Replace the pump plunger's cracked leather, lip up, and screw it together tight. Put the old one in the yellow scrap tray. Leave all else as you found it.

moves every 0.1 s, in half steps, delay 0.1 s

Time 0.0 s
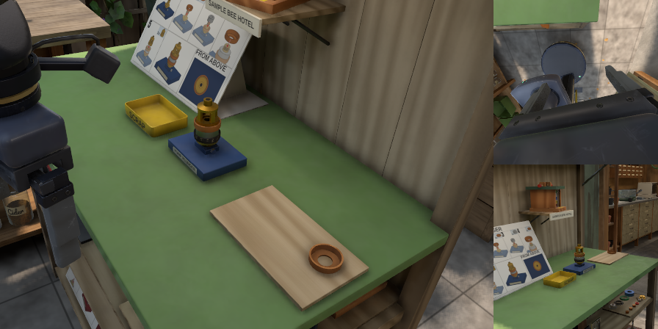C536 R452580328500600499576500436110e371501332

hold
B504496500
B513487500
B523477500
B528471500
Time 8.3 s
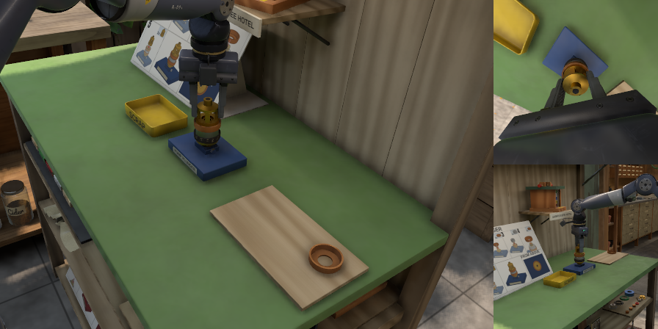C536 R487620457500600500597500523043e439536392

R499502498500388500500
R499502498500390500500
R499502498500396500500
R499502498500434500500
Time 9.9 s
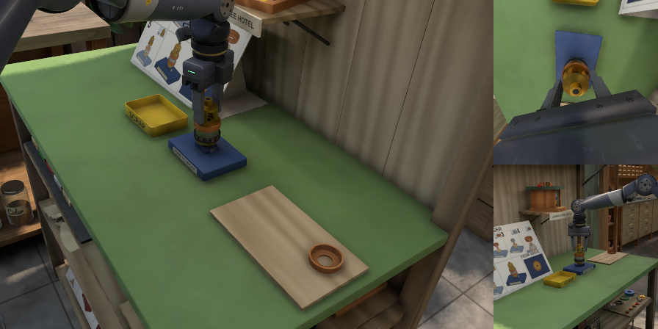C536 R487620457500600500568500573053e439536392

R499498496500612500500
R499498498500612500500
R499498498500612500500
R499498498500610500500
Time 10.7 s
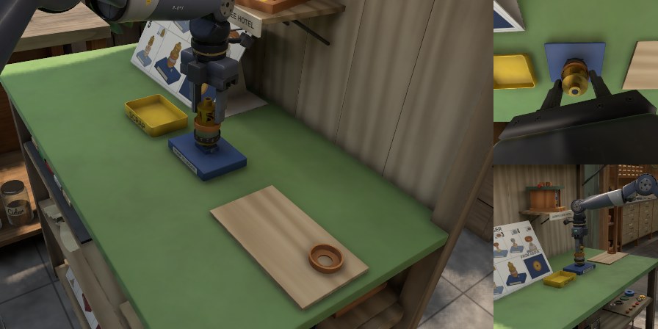C536 R487620457500600500565500424053e439536392

R499498498500612500500
R501498497500612500500
R501498497500612500500
R499498498500614500500
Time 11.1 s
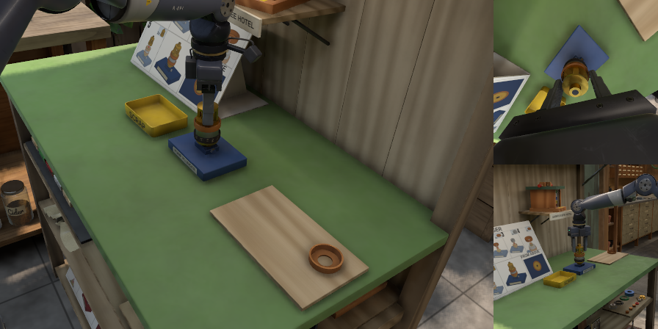C536 R487620457500600499486499401053e440536392

R499498498500612500500
R499498498500604500460
R499498498500564500460
R499498498500522500460
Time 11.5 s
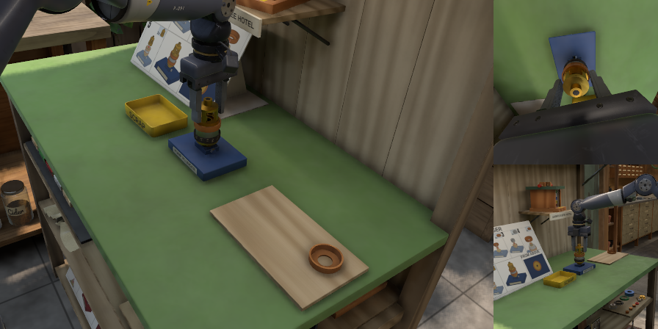C536 R487620457500600500420499440048e440536392

R499498498500502500460
R499498498502492499490
R499498498502452499490
R499498498502410499490
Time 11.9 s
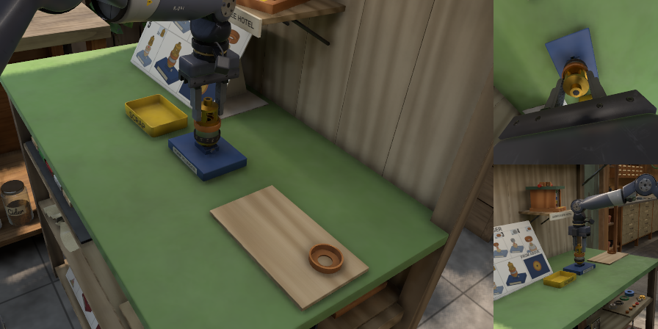C536 R487620457499600500422499438043e440536392

R499498498501392497500
R499498496502390499500
R499498496502388499500
R499498496502388499500
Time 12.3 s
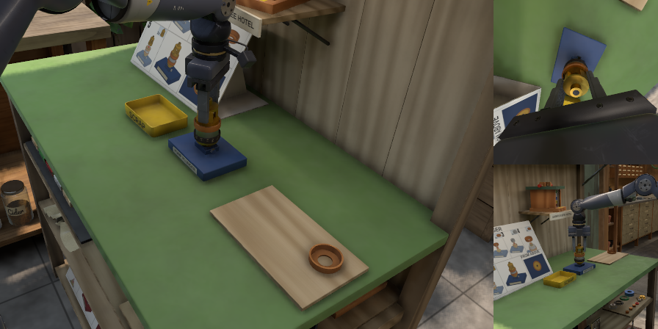C536 R487620457500600499491499400043e440537392

R499498496502388499500
R499498496503388501500
R498498494501388502500
R498498494501388502500
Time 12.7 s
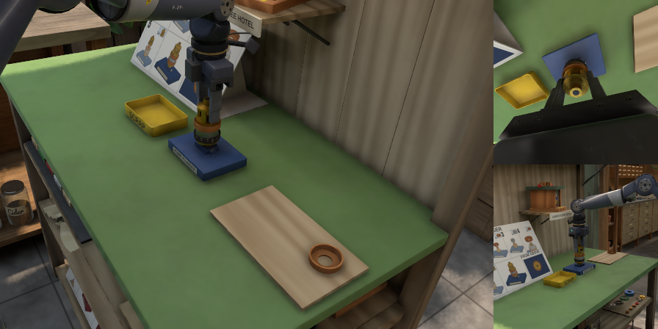C536 R487620457501600499569499427043e439536392

R498498494501390502500
R500498494501388502500
R500498494501386502500
R500498494501390502500
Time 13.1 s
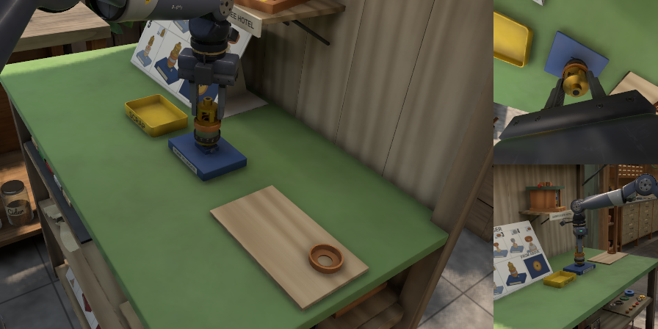C536 R487620457501600500600499503043e439536392

R500498494501388502500
R502498493499388503500
R502498493498388501500
R502498493498396501500
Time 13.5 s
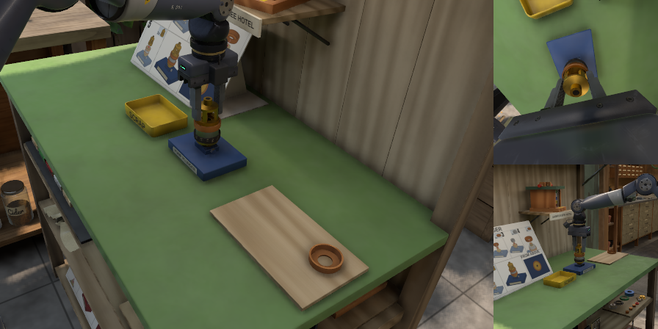C536 R487620457500600500564499577043e439536391

R502498495498434501500
hold
hold
hold
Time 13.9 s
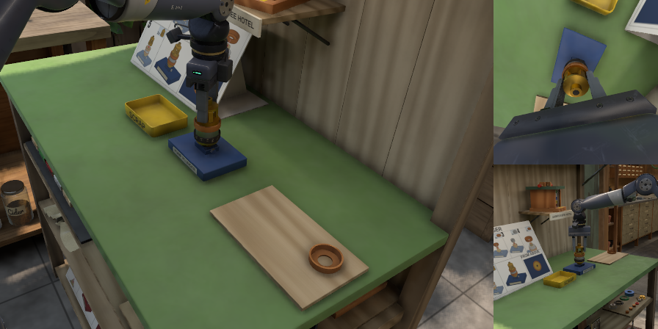C536 R486620457500600500529500596043e439536391

R502498495498500501510
hold
hold
R499500496500502500500
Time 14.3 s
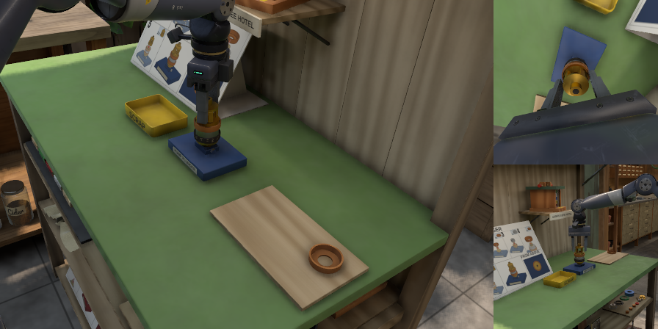C536 R487620457500600500529500596053e440536392

R499498496500526500500
R499498498500570500500
R501498497500602500500
R499498498500612500500
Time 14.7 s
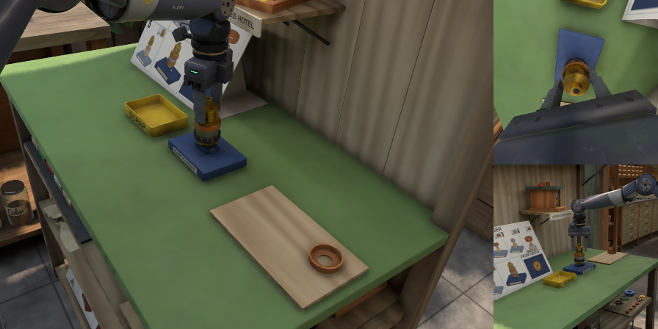C536 R487620457500600500551500586053e439536391

R499498498500610500500
R499498498500610500500
R499498498500612500500
R499498498500612500500
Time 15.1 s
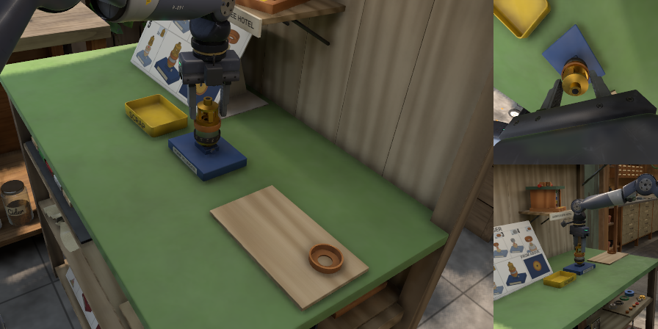C536 R487620457500600500598500519053e439536391

R499500498500614500500
R499500498500612500500
R499498496500612500500
R499498496500612500500
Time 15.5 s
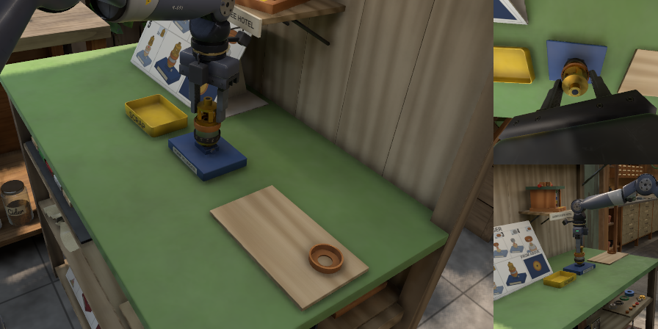C536 R487620457500600500572500431053e439536391

R499498498500610500500
R499498498500612500500
R499498498500612500500
R501498497500612500500
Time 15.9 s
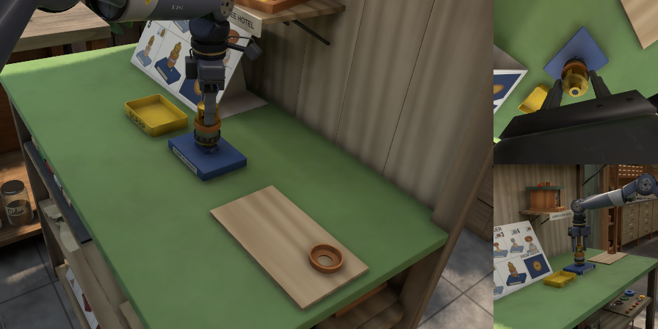C536 R487620457500600499496500400053e439536391

R501498497500610500500
R499498498500612500500
R499498498500588500460
R499498498502542499460
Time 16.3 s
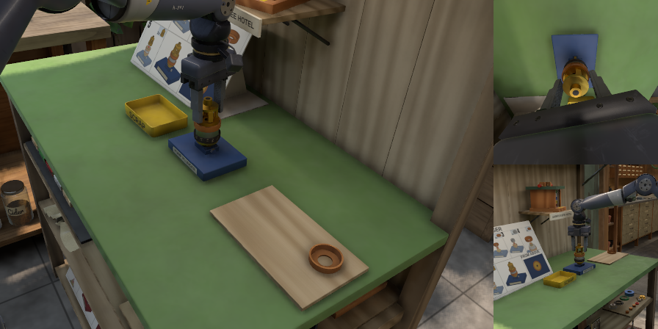C536 R487620457500600499424500435053e439536392

R499498498502510499460
R499498498500500500490
R499498498500474500490
R499498498500430500490
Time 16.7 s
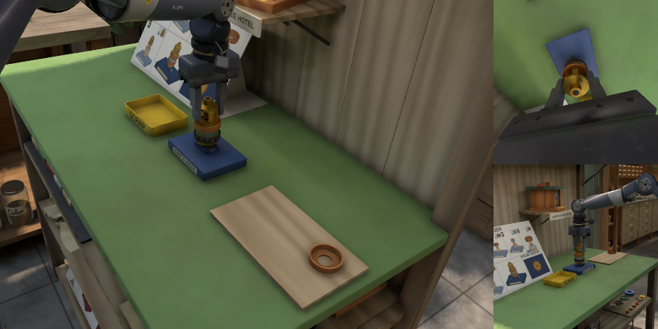C536 R487620457500600500419500441043e439536391

R499498498500398500500
R499498498500390500500
R499498496500388500500
R499498496500386500500
